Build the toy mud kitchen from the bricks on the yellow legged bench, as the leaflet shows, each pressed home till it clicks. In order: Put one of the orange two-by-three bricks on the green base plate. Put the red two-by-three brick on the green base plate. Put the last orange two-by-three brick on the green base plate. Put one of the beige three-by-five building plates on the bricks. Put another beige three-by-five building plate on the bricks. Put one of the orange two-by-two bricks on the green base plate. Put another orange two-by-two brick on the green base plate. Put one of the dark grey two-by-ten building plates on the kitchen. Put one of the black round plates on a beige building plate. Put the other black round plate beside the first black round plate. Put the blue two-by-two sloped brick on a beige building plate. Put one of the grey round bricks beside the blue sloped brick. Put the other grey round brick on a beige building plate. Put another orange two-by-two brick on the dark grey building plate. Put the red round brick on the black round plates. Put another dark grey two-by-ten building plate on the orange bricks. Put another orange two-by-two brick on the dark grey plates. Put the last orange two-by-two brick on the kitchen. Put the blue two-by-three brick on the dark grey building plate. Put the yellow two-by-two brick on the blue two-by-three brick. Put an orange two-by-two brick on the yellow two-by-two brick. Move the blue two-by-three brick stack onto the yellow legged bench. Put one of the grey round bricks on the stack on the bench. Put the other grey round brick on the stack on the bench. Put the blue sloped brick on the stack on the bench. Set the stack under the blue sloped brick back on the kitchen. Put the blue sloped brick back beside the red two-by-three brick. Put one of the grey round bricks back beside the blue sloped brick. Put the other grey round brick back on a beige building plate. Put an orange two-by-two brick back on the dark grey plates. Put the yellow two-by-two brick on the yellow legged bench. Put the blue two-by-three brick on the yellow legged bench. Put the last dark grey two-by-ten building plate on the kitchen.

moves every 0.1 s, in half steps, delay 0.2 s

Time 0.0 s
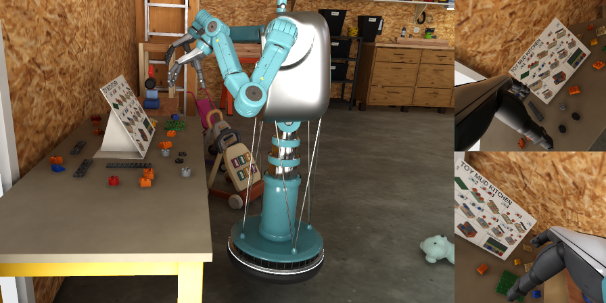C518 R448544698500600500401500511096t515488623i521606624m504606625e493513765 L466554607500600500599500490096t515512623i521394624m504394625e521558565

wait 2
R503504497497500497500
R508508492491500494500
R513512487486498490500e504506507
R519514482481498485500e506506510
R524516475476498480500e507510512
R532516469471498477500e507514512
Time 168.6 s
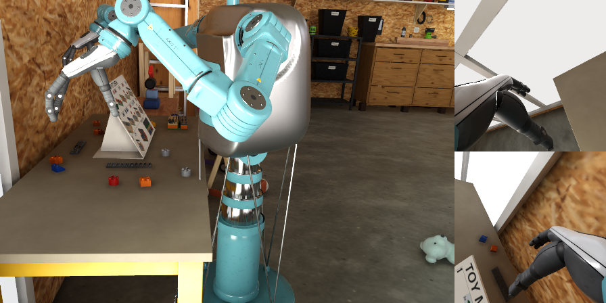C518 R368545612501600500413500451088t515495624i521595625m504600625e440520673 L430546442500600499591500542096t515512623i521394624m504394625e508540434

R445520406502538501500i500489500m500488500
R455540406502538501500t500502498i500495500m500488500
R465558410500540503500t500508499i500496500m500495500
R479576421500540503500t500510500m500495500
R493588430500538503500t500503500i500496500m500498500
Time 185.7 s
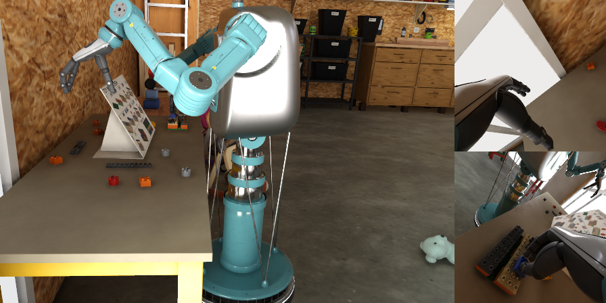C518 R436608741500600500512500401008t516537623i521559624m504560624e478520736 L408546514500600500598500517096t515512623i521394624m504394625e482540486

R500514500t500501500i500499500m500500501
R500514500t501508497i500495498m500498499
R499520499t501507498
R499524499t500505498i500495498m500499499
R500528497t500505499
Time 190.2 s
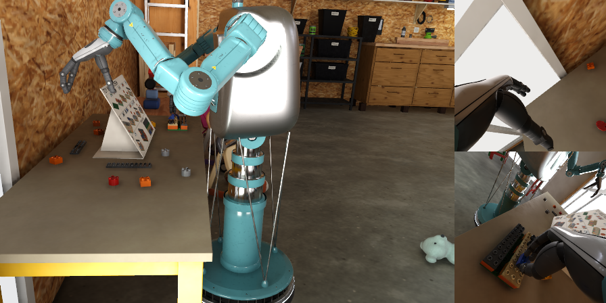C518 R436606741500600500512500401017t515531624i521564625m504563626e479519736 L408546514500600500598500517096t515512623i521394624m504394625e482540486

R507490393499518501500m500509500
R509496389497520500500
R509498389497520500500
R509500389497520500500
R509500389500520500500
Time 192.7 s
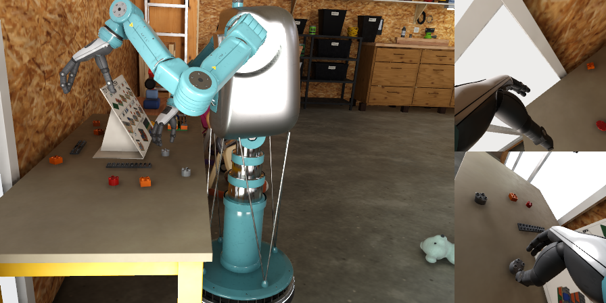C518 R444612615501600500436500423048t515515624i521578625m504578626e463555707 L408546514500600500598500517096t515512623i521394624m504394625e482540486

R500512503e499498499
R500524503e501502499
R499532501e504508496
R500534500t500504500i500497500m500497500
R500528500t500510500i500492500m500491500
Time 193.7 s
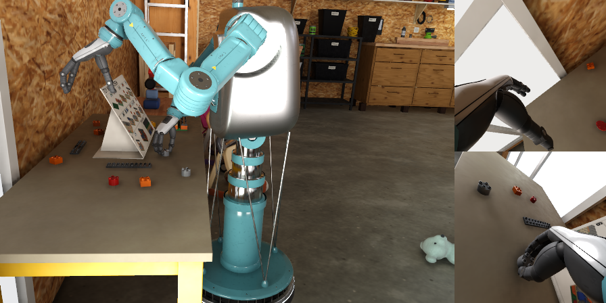C518 R444621616500600500436500423027t515526625i521568626m504567626e464557706 L408546514500600500598500517096t515512623i521394624m504394625e482540486

Rt502522493i499486496m500492497
R500498500
R500488500t501521493i499484495m501491497
R499472499t500514496i500489497m501493498
R500458500
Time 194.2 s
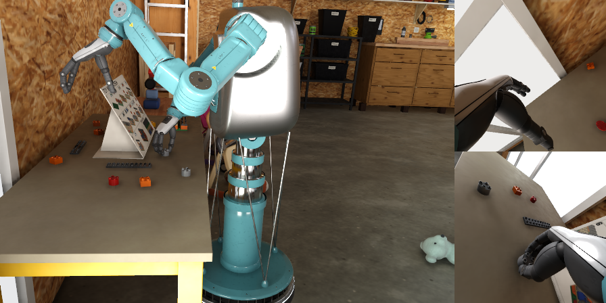C518 R444621616500600500436500423024t516528624i521568625m504567625e464557706 L408546514500600500598500517096t515512623i521394624m504394625e482540486

R500450500
R500456500t501515496
R500468500
R500482500
hold
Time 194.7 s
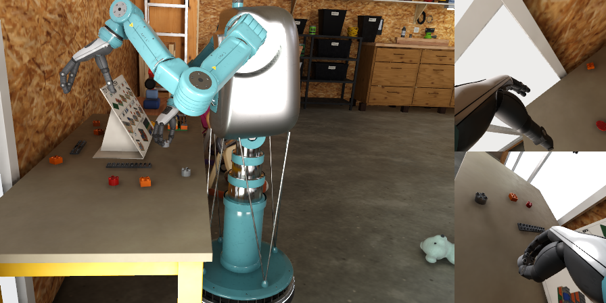C518 R444611616500600499436500423024t515527624i522567625m504567625e462554708 L408546514500600500598500517096t515512623i521394624m504394625e482540486

hold
hold
Re507506499
Re528524498
Re545538496
Re554542494
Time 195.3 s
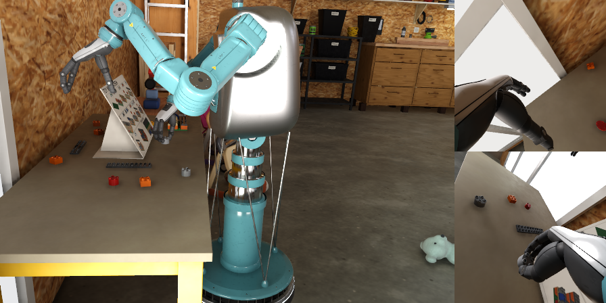C518 R444608616500600500436500423024t515527624i522567625m504567625e462554708 L408546514500600500598500517096t515512623i521394624m504394625e482540486

Re557542488
Re559542484
Rt501516496i499489497e560540480
Re562540476
Re562538470
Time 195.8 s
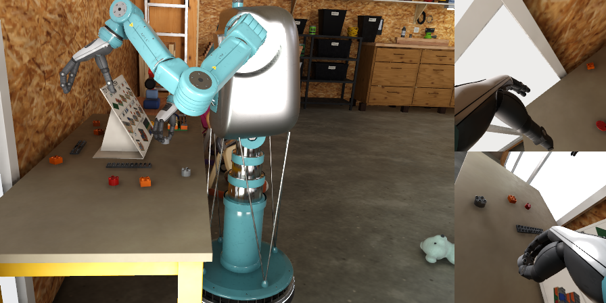C518 R444608616501600500436500423024t515527624i522567625m504567625e476564706 L408546514500600500598500517096t515512623i521394624m504394625e482540486

Rt502519494i499488496m500493497e555532471
Rt502521493i499487496m500492497
Rt502522493i499486496
Rt502519495i499488497m500493498
Rt501515496i499490497m500494498
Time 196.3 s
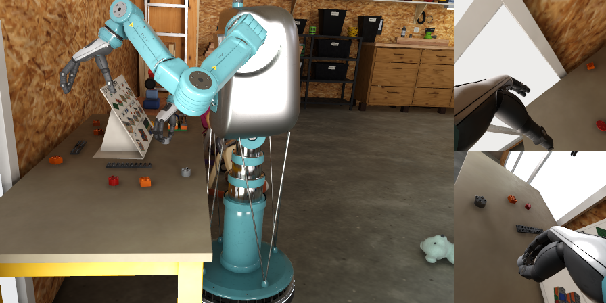C518 R445609616501600500436500423024t515527624i522566625m504567625e489572700 L408546514500600500598500517096t515512623i521394624m504394625e482540486

hold
R494490500501502501500i499490497
R483472499501504501500m501494498
R466450499500506500500
R452428498500508500500
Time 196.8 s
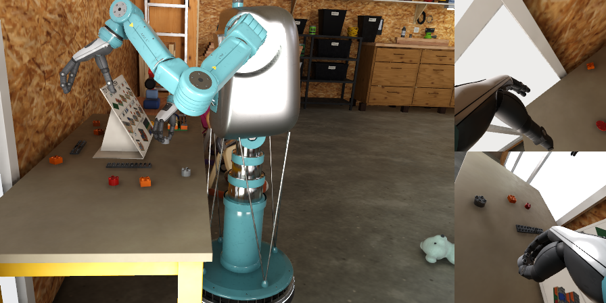C518 R444608616500600500436500423024t515527624i521567625m504567625e489573700 L408546514500600500598500517096t515512623i521394624m504394625e482540486

R445414496500510500500
R442406496500512500500
R439406496500512500500
R439406496500512500500
R441406497500512500500
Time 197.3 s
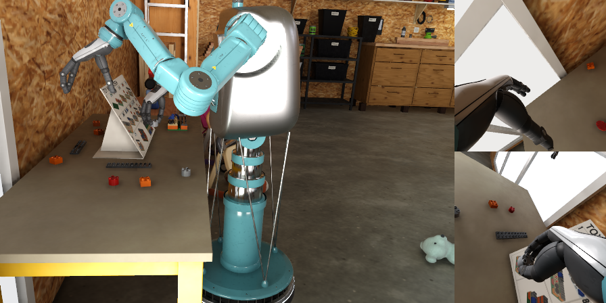C518 R432589615500600500430500429024t515527624i521567625m504567625e475571693 L408546514500600500598500517096t515512623i521394624m504394625e482540486

R441406500500512500500
R442408510500512500500
R444412524500512500500e429436503
R453426549501512501500e443422553
R464450579501512501500e475426591
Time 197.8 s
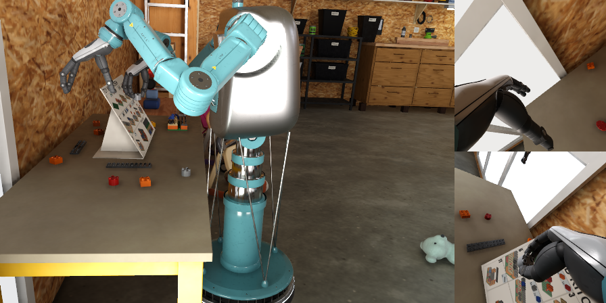C518 R416564615500600500423500437024t515527624i521567625m504567625e455563682 L408546514500600500598500517096t515512623i521394624m504394625e482540486

R484478598500512500500e516456600
R501504605500512500500
R512524605500512500500
R520532604500512500500
R522536604500512500500
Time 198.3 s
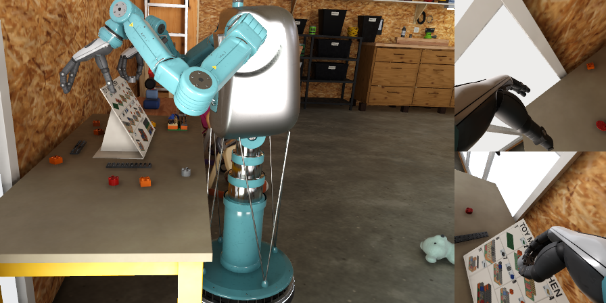C518 R409554636499600500416500446024t515527624i521567625m504567625e453549702 L408546514500600500598500517096t515512623i521394624m504394625e482540486

R522538604500512500500
R522538604501512499500
R523538601501512499500t501517495e608464567
R523538601501512499500t502519495i499488497m500493498e607468551
R523538601500512500500t502521493i499486496m500492497e603484530
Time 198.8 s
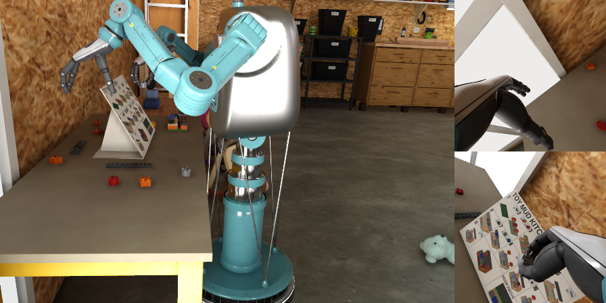C518 R415563664499600500411499455024t515527624i521567625m504567625e478545726 L408546514500600500598500517096t515512623i521394624m504394625e482540486

R521538603500512500500t502522493e597506508
R522538604501512499500e590522491
R524538606501512499500
R524538606503512500500
R524540603503512500500
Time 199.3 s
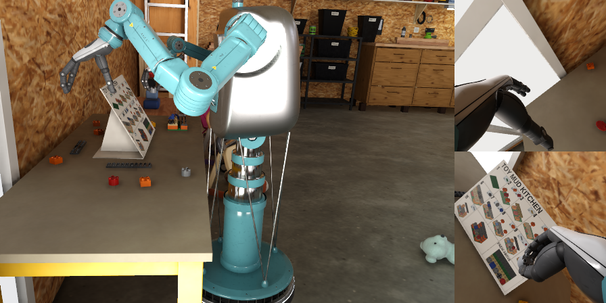C518 R420572690499600499406499465024t515528624i521567625m504567625e505543732 L408546514500600500598500517096t515512623i521394624m504394625e482540486

R524540603501512499500
R522540604501512499500
R521540603501512499500
R523544599501514499500
R521548597501514499500
